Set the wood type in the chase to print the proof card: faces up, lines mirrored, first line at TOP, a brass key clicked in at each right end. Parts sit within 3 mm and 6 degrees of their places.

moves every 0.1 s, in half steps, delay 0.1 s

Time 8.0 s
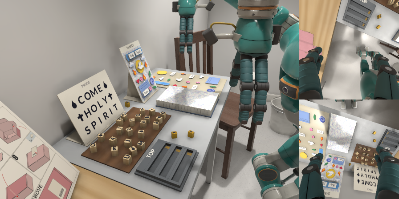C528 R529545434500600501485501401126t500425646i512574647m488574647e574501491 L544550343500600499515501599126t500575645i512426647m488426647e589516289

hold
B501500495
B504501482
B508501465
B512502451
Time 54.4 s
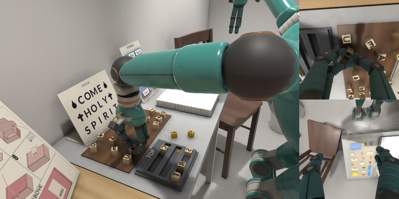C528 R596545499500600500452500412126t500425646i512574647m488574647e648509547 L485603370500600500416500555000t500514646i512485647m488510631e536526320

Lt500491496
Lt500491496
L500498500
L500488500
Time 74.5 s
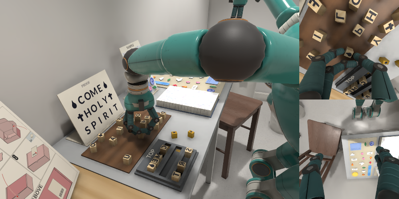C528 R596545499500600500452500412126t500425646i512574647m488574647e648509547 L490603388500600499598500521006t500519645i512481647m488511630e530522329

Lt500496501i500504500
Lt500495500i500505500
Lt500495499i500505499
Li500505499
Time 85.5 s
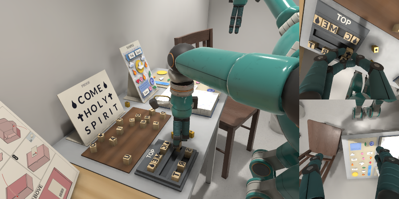C528 R596545499500600500452500412126t500425646i512574647m488574647e648509547 L518599370497600496505504600000t500513646i512484647m488509631e551530306

L500516500
hold
hold
Lt500504500i500498500
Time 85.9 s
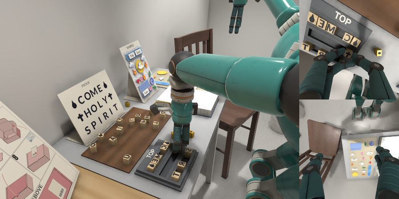C528 R596545499500600500452500412126t500425646i512574647m488574647e648509547 L518602370496600496505504600000t500513645i512484647m488509631e551530306

Lt500503499i500496500
Lt500503499
Lt500504499i500498500
Lt500504500
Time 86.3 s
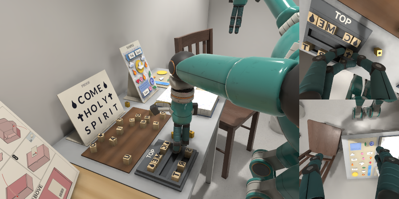C528 R596545499500600500452500412126t500425646i512574647m488574647e648509547 L518602370496600496505504600003t500516645i512481647m488510630e551530306

Lt500503501
Lt500501501i500500499
Lt500500501
hold
Lt500500501
hold
Lt500500501
L500498500e500508496
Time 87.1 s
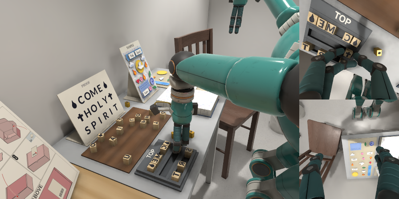C528 R596545499500600500452500412126t500425646i512574647m488574647e648509547 L518602370496600496505504600006t500518646i512480646m488511630e551530306

L500482500t500501500
L498464504
L488472517500498500500
L474486537500494500500
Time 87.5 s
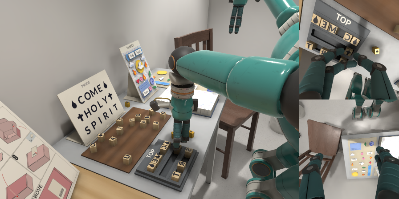C528 R596545499500600500452500412126t500425646i512574647m488574647e648509547 L518597371496600496505504600006t500519646i512480646m488511630e550530307

L459494560502490498500
L447496577502488498500
L443498582502486498500
L443500582504486498500
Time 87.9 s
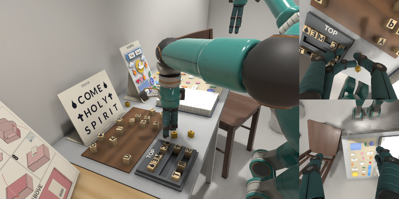C528 R596545499501600500452500412126t500425646i512574647m488574647e648509547 L508595385498600496497503600007t500519646i512480646m488511630e536523322

L445500583504486498500e449472585
L445502583504486498500
L445504583504488500500
L447508579502488500500
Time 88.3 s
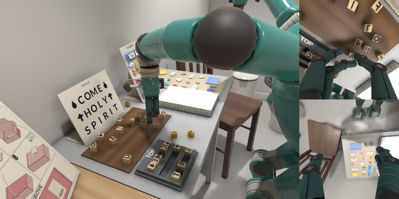C528 R596545499501600500452500412126t500425646i512574647m488574647e648509547 L495596403500600498486502599007t500519646i512480646m488511630e525518341

L457508562502490500500
L474506539502494500500
L488502519502496500500
hold
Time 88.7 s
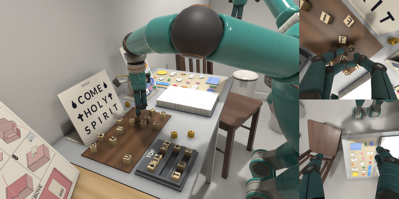C528 R596545499501600500452500412126t500425646i512574647m488574647e648509547 L487597414500600499480501598007t500519646i512480646m488511630e520519352

hold
hold
hold
L500512500
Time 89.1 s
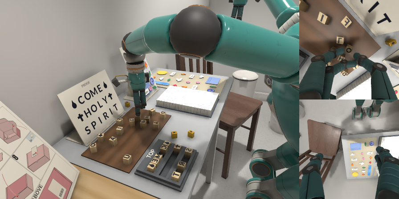C528 R596545499500600500452500412126t500425646i512574647m488574647e648509547 L487597414500600500479500598007t500519646i512480646m488511630e520519351

L500522500
L500526500
L500522500
L500512500
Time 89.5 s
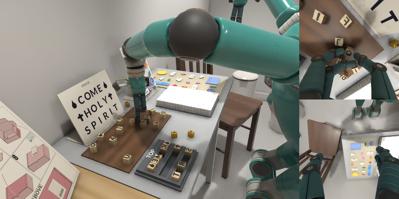C528 R596545499501600500452500412126t500425646i512574647m488574647e648509547 L487602414500600499479501598007t500519646i512480646m488511630e520521352

L500504500
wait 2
Lt500495500i500503501
Li500503500
Lt500495500i500504500
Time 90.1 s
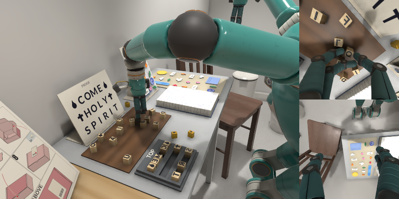C528 R596545499500600500452500412126t500425646i512574647m488574647e648509547 L487603414500600500479500598004t500517646i512481647m488511630e520521352

Lt500496499i500505499
Li500505499
Lt500497499i500505499
Lt500495499
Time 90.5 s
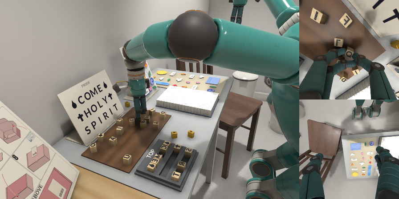C528 R596545499500600500452500412126t500425646i512574647m488574647e648509547 L487603414500600500479500598001t500516646i512485647m488510630e520521352

Lt500493498
hold
Lt500492497
Lt500491497
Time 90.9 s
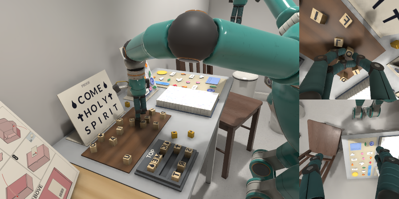C528 R596545499500600500452500412126t500425646i512574647m488574647e648509547 L487603414500600500479500598000t500514646i512485647m488509631e520521352

Lt500491496
L500498500
L500488500
L500476500
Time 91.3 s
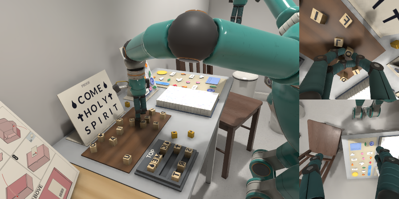C528 R596545499500600500452500412126t500425646i512574647m488574647e648509547 L487602414500600499479501598000t500513646i512484647m488509631e520521352

L500464500e506484497
L500460496e509480495
L506472481500486500500
L514486459498470500500
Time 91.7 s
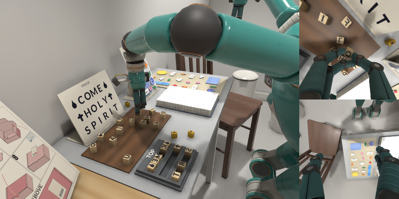C528 R596545499500600500452500412126t500425646i512574647m488574647e648509547 L487595414500600500478500597000t500513645i512484647m488509631e522518349

L523494436498454500500
L527496418496440500500
L530496411496432500500
L532498411496432500500
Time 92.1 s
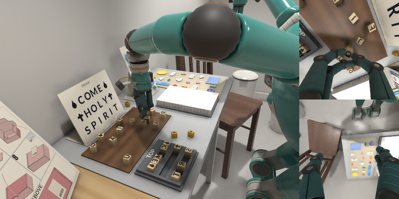C528 R596545499500600500452500412126t500425646i512574647m488574647e648509547 L492593399500600498442502582000t500513645i512484647m488509631e528519334

L532500409496432498500
L532504411498432498500
L532506409498432498500
L529504415496436496500
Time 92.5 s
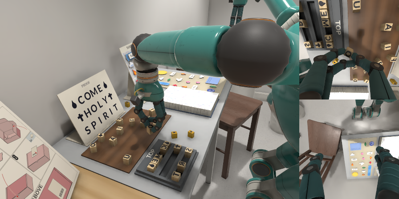C528 R596545499500600500452500412126t500425646i512574647m488574647e648509547 L500594379502600498409503542000t500513645i512484647m488509631e540525316

L521506432496450498500
L515506457498468498500
L508504479498484498500
hold
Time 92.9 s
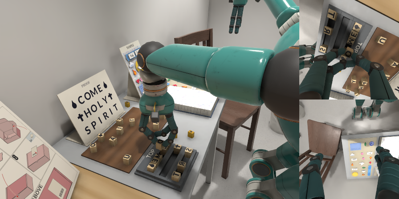C528 R596545499500600500452500412126t500425646i512574647m488574647e648509547 L504595366505600498401505510000t500513645i512484647m488509631e547529309

hold
L500500500500500500500
L500500500
L500502500
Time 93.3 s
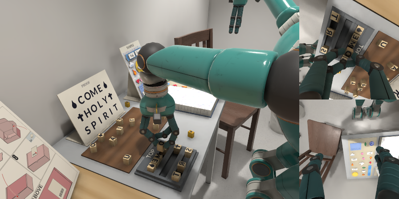C528 R596545499500600500452500412126t500425646i512574647m488574647e648509547 L505595366505600497401505509000t500513645i512484647m488509631e547529309

L498514500498498500500
L496526500494494497500
L498530502
L500528500
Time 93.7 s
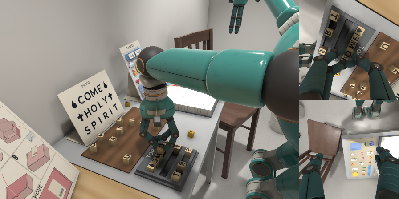C528 R596545499500600500452500412126t500425646i512574647m488574647e648509547 L504599366506600495400506506000t500513645i512484647m488509631e545528311

L500516500
hold
hold
Lt500504500i500498500
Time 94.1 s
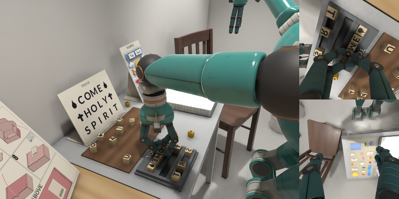C528 R596545499500600500452500412126t500425646i512574647m488574647e648509547 L504602366506600495400506506000t500513645i512484647m488509631e545528311

Lt500503499i500496500
Lt500503499
Lt500504500i500498500
hold
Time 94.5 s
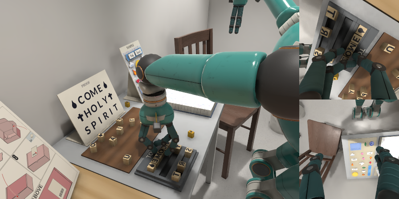C528 R596545499500600500452500412126t500425646i512574647m488574647e648509547 L504602366506600495400506506005t500517645i512480647m488511630e545528311

hold
Li500500499
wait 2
L500480500
L500464502500502500500
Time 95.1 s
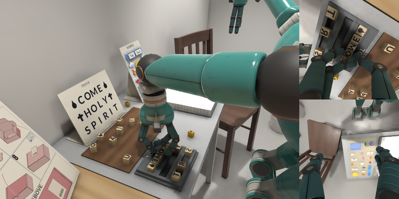C528 R596545499501600500452500412126t500425646i512574647m488574647e648509547 L504600366506600495400506506007t500519645i512480646m488511630e545528311

L492472517502512502500
L482486536502524502500
L470494557502538502500
L462496570502548502500
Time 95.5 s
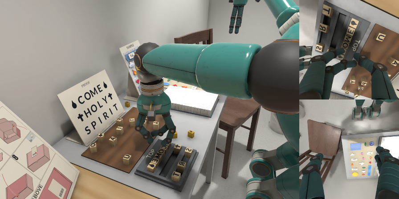C528 R596545499500600500452500412126t500425646i512574647m488574647e648509547 L501596371504600495402505519007t500519645i512480646m488511630e543527313

L462498576504552502500e451474565
L462500576504554502500
L460500576504554502500
L459504578504554500500
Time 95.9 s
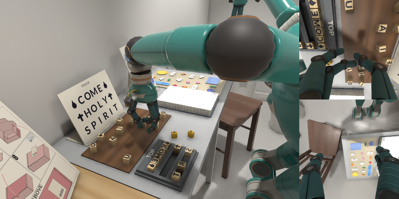C528 R596545499501600500452500412126t500425646i512574647m488574647e648509547 L491595390501600496420503560007t500519645i512480646m488511630e529521331

L459506578506554501500
L462506572506552501500
L470506557504542500500
L480506536502526502500
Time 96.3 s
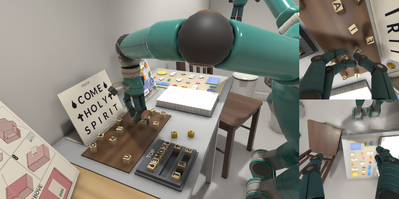C528 R596545499500600500452500412126t500425646i512574647m488574647e648509547 L483597405500600499448501586007t500519645i512480646m488511630e522521345

L492504517502512502500
hold
L500500500
L500500500500500500500
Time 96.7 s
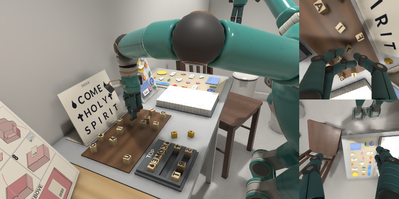C528 R596545499500600500452500412126t500425646i512574647m488574647e648509547 L482597407500600500453500588007t500519645i512480646m488511630e521522347

L500502500
L500512500500498500500
L498522500500496500500e497502506
L498526500e497502506
L500520502
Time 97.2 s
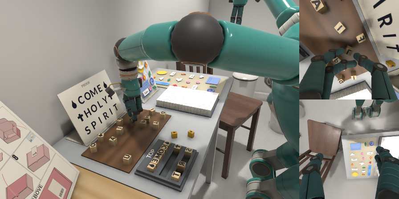C528 R596545499500600500452500412126t500425646i512574647m488574647e648509547 L481601408500600500452500587007t500519645i512480646m488511630e521522348

L500514500
L500504500
hold
hold
hold
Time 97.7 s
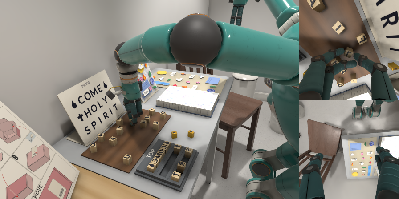C528 R596545499500600500452500412126t500425646i512574647m488574647e648509547 L482603408500600500452500587007t500519645i512480646m488511630e520523348

Lt500496501i500503501
hold
Lt500496500i500504500
Lt500495499i500505499
Li500505498
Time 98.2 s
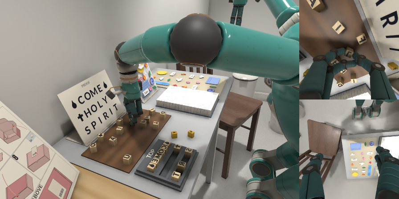C528 R596545499500600500452500412126t500425646i512574647m488574647e648509547 L482603408500600500452500587002t500516646i512484647m488510630e520523348

Li500505499
Lt500495499i500505499
Lt500494499
Lt500493498
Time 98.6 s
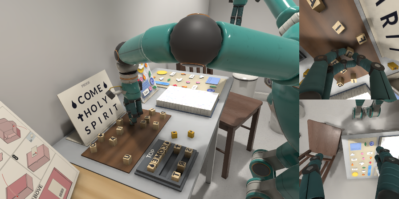C528 R596545499500600500452500412126t500425646i512574647m488574647e648509547 L482603408500600500452500587001t500515646i512485647m488510631e520523348

Lt500492497
Lt500491497
Lt500491496
L500498500
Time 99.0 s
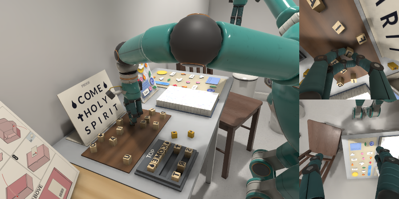C528 R596545499500600500452500412126t500425646i512574647m488574647e648509547 L482603408500600500452500587000t500514646i512485647m488509631e520523348

L500490500
L500478500
L500464500
L502458498500496498500
